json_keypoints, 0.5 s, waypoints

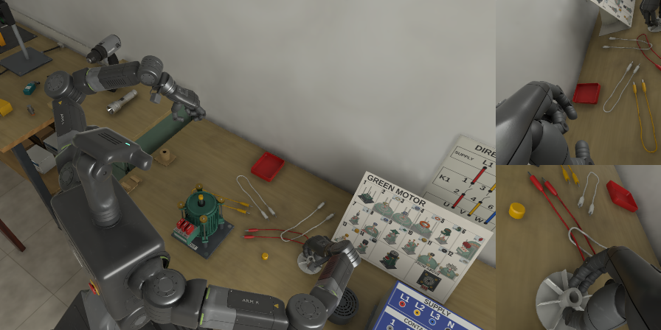R 542 -292 29, 0 0 -100, 27 96 0, 26, tips 15 26 125, 23 67 126, 6 68 125, -10 40 66, -22 39 59. L 421 252 351, -1 0 -100, -82 57 0, 18, tips 17 -24 106, 17 -70 108, 6 -44 74, -10 -40 66, -21 -39 60. Base. Camera -84 -583 1225, 46 48 -75, 76 -65 5
{"right": {"points": [541.8, -292.4, 149.4, 535.4, -314.7, 29.4, 547.7, -269.9, 29.4], "thumb": [15.3, 26.0, 124.6], "index": [23.4, 66.9, 125.7], "middle": [6.0, 67.8, 125.3], "ring": [-9.8, 40.2, 66.3], "little": [-21.6, 39.5, 59.1]}, "left": {"points": [421.4, 252.6, 470.6, 405.3, 263.2, 350.7, 436.3, 241.6, 350.6], "thumb": [16.9, -24.0, 106.0], "index": [17.0, -70.0, 108.1], "middle": [6.4, -43.7, 74.0], "ring": [-9.9, -40.1, 66.0], "little": [-21.1, -38.9, 59.7]}, "base": [0.0, 0.0, 0.000]}

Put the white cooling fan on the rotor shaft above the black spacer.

{"right": {"points": [541.7, -292.6, 149.6, 538.1, -304.9, 29.6, 545.0, -280.1, 29.6], "thumb": [15.2, 28.7, 124.2], "index": [23.6, 62.2, 125.6], "middle": [6.0, 60.2, 125.4], "ring": [-10.6, 40.2, 65.8], "little": [-21.4, 39.6, 59.1]}, "left": {"points": [421.3, 252.6, 470.7, 405.1, 263.2, 350.7, 436.2, 241.5, 350.6], "thumb": [16.6, -24.0, 106.5], "index": [16.9, -70.1, 108.5], "middle": [6.4, -43.7, 74.1], "ring": [-10.0, -40.3, 66.0], "little": [-21.0, -39.1, 59.1]}, "base": [-0.2, 0.0, 0.000]}
